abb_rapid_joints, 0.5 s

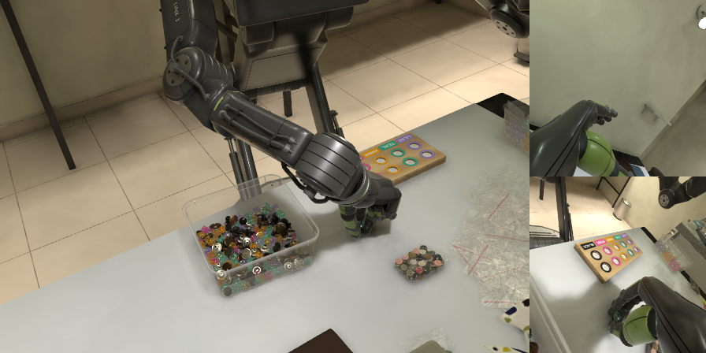R joints 61 10 -52 47 84 -95 -94, 524 -62 16, 0 -1 -100, -54 84 -1, 1, tips 15 38 124, 24 55 125, 6 53 126, -10 41 61, -22 41 55. L joints 38 39 -16 120 46 -44 89, 544 132 390, 38 -92 -11, -91 -35 -22, 96, tips 15 12 123, 21 -106 124, 4 -106 125, -13 -107 122, -28 -104 102. Torso joints 343. Camera 1066 -311 602, -77 15 -62, 26 96 -9
T_ROB_R: MoveAbsJ [61.1,9.9,-51.8,47.2,83.8,-94.9,-94.0], vmax, fine, tool0;
T_ROB_R: g_MoveTo 1.3;
T_ROB_R: Set_thumb [15.0,37.9,124.3];
T_ROB_R: Set_index [24.1,55.3,125.3];
T_ROB_R: Set_middle [5.9,53.2,125.6];
T_ROB_R: Set_ring [-10.2,41.0,60.6];
T_ROB_R: Set_little [-21.8,40.6,54.8];
T_ROB_L: MoveAbsJ [38.1,38.6,-15.7,120.0,46.2,-44.1,88.7], vmax, fine, tool0;
T_ROB_L: g_MoveTo 96.0;
T_ROB_L: Set_thumb [15.0,12.0,123.1];
T_ROB_L: Set_index [21.1,-105.6,124.2];
T_ROB_L: Set_middle [4.0,-106.2,125.3];
T_ROB_L: Set_ring [-12.6,-106.9,121.5];
T_ROB_L: Set_little [-28.1,-104.4,102.2];
Set_torso [342.8];

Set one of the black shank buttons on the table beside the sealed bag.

T_ROB_R: g_MoveTo 3.6;
T_ROB_R: Set_thumb [16.5,35.5,124.5];
T_ROB_R: Set_index [24.2,56.1,125.5];
T_ROB_R: Set_middle [5.9,53.3,124.8];
T_ROB_R: Set_ring [-10.2,41.1,60.6];
T_ROB_R: Set_little [-21.4,40.6,54.9];
